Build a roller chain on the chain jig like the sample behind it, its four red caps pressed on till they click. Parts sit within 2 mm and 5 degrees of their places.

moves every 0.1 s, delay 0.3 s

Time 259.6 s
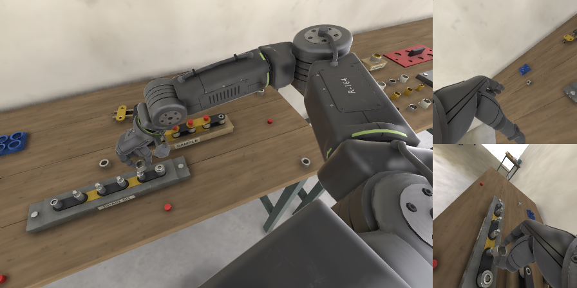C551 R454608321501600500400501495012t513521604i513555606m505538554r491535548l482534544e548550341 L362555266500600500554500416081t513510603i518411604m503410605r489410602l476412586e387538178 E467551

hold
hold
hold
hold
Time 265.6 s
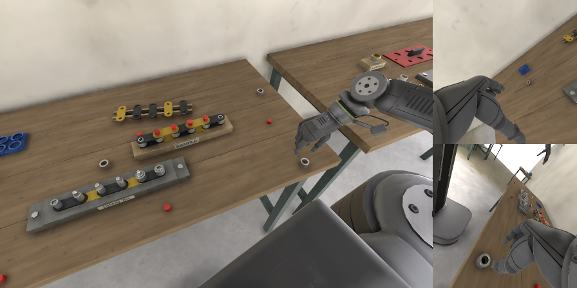C551 R567616337499600500403499477024t513514605i513564606m505537562r492534555l482533549e620554281 L361555267500600500554500416081t513510603i518411604m503410605r489410602l476412586e386538178 E467551

hold
hold
hold
hold
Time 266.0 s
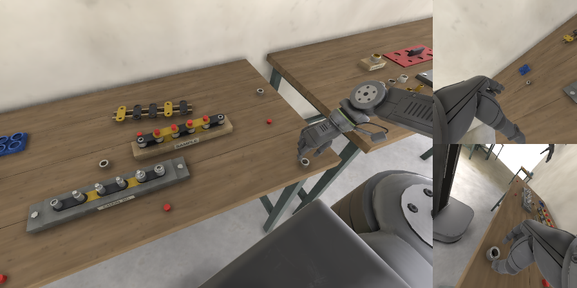C551 R569620337500600500403500477024t513514605i513564606m505537562r492534555l482533549e620554281 L361555267500600500554500416081t513510603i518411604m503410605r489410602l476412586e386538178 E467551

hold
R499499499
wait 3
R500500499
hold
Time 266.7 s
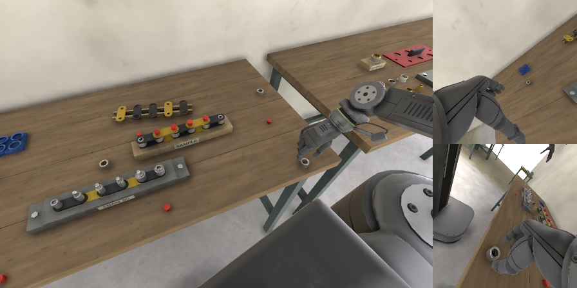C551 R568620337500600500403500477024t513514605i513564606m505537562r492534555l482533549e620554281 L361555267500600500554500416081t513510603i518411604m503410605r489410602l476412586e386538178 E467551

hold
R500507498
R499515498
R499518498e498505506
R500516499
R501510499
hold
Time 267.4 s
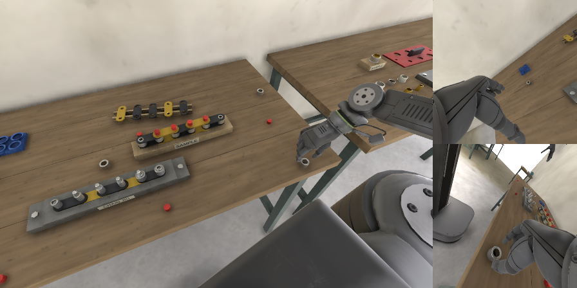C551 R568622337500600500403500477024t513514605i513564606m505537562r492534555l482533549e620554282 L361555267500600500554500416081t513510603i518411604m503410605r489410602l476412586e386538178 E467551

R500501499500500500500
hold
hold
Rt500503500i500496500
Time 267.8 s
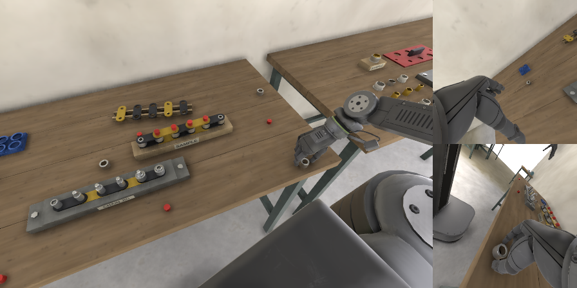C551 R568627336500600500403500477024t513514605i513564606m505537562r492534555l482533549e619556283 L361555267500600500554500416081t513510603i518411604m503410605r489410602l476412586e386538178 E467551

Rt500505500i500493500
Rt500505500i500493500
Rt500505500i500493500
Rt500504500i500493500
Rt500505500i500493500
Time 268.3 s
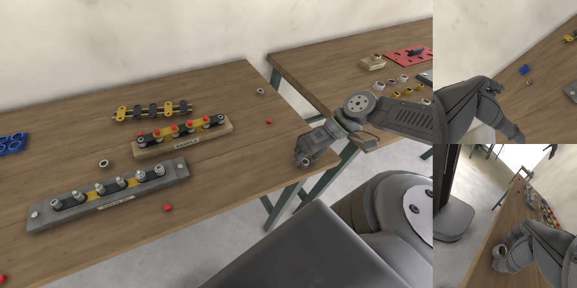C551 R568627336500600500403500477018t513518605i513559606m505537562r492534555l482533549e619556283 L361555267500600500554500416081t513510603i518411604m503410605r489410602l476412586e386538178 E467551

Rt500503499i500495498
Rt500508498i501491497m500500498r500500498l501500499
R500499499t501509498m500500497l501500498
R498493499t501511498i501491498r500500497
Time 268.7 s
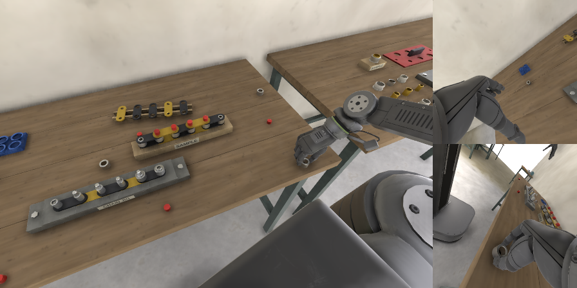C551 R568627336500600500403500477013t513520605i513554607m505537562r492534555l482533549e619556283 L361555267500600500554500416081t513510603i518411604m503410605r489410602l476412586e386538178 E467551

R494485499t501510498m500500497l500500498
R483475500500501500500
R473467500t501509498m500500497r500500498l500500498
R465464501500501500500
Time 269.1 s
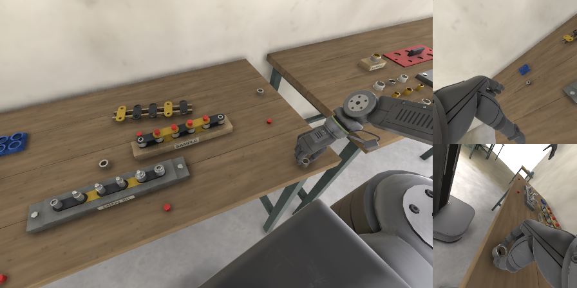C551 R567626336500600500403500477012t513521605i513553606m505537560r492534553l482533548e619555283 L361555267500600500554500416081t513510603i518411604m503410605r489410602l476412586e386538178 E467551

R462466500500501500500
R458470500500502501500m500500498r500501498l500501498
R455475499500502501500
R450481498500502501500
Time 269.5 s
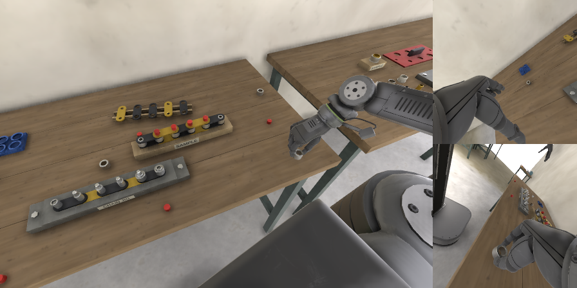C551 R557614337501600500402501478012t513521605i513553606m505537556r492534551l482533545e619554285 L361555267500600500554500416081t513510603i518411604m503410605r489410602l476412586e386538178 E467551

R446485497500502501500
R439490496500503501500m500500499r500501499
R433494496500503501500
R427497494500503501500
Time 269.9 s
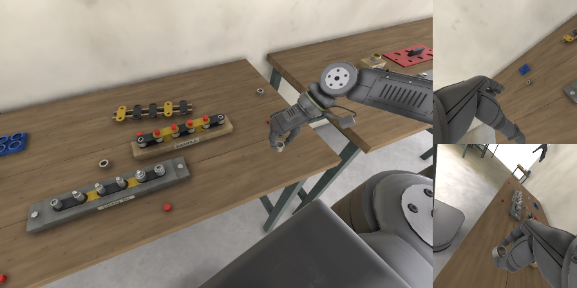C551 R540606337501600500402500481012t513521605i513553606m505537555r492535549l482534544e616553294 L361555267500600500554500416081t513510603i518411604m503410605r489410602l476412586e386538178 E467551

R424498492500503501500
R422499490500504501500e451496558
R422499488500504501500e444494556
R422499486501504501500e437493551
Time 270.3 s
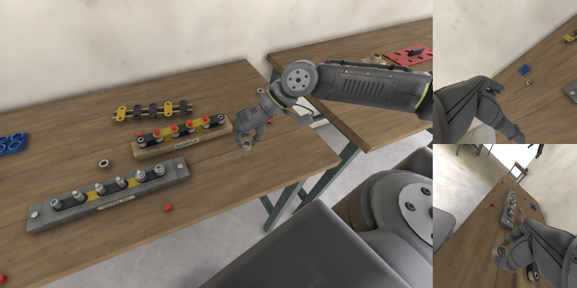C551 R516605335501600500401501484012t513521605i513553606m505537554r492536548l482534544e605552312 L362555266500600500554500416081t513510603i518411604m503410605r489410602l476412586e386538178 E467551

R422499484501503501500e431494547
R423500482501503501500e426494540
R423500480500503501500e422495533
R424501478500504501500
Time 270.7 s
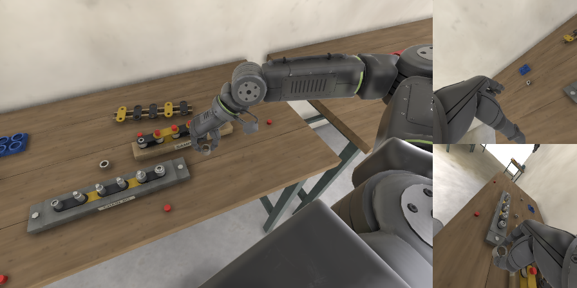C551 R489605331501600500401501488012t513521605i513553606m505537554r492536548l482534544e585550330 L362556266500600500554500416081t513510603i518411604m503410605r489410602l476412586e387539177 E467551

R425501477
R429503476501503501500
R436506476
R450508480501502501500
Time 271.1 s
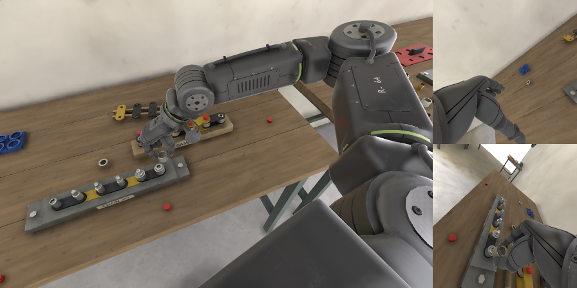C551 R463603324501600499400501492012t513521605i513553606m505537554r492536548l482534544e558547340 L362554266500600500554500416081t513510603i518411604m503410605r489410602l476412586e387538178 E467551

R464508485
R480508491
R491507496
R498505499
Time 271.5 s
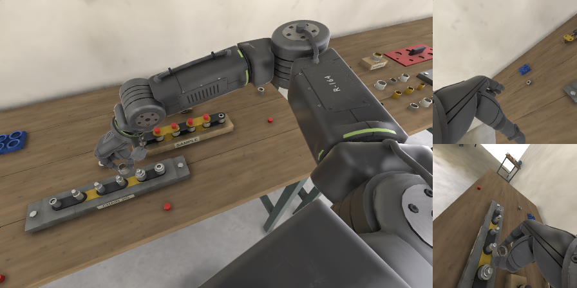C551 R444606317501600499400501494012t513521605i513553606m505537554r492536548l482534544e538549341 L362554266500600500554500416081t513510603i518411604m503410605r489410602l476412586e387538178 E467551

hold
hold
hold
hold
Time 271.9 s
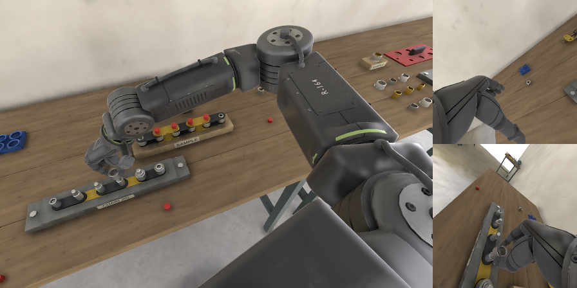C551 R441608316500600500400500494012t513521605i513553606m505537554r492536548l482534544e534550341 L362554266500600500554500416081t513510603i518411604m503410605r489410602l476412586e387538178 E467551

hold
R502500500
R503500500
hold
R502499500
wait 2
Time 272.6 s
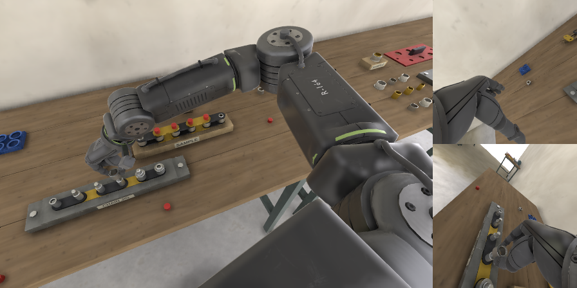C551 R441608316500600500400500494012t513521605i513553606m505537554r492536548l482534544e535550341 L362554266500600500554500416081t513510603i518411604m503410605r489410602l476412586e387538178 E467551

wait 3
R501500500499500501500
R500502500
R500505500
R501508499500500501500
R502510499
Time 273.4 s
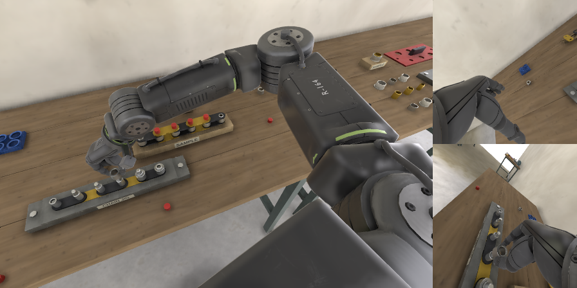C551 R441608316500600499400500494012t513521605i513553606m505537554r492536548l482534544e535551341 L362554266500600500554500416081t513510603i518411604m503410605r489410602l476412586e387538178 E467551

R502512499
R501513500
R501514500
R501515500
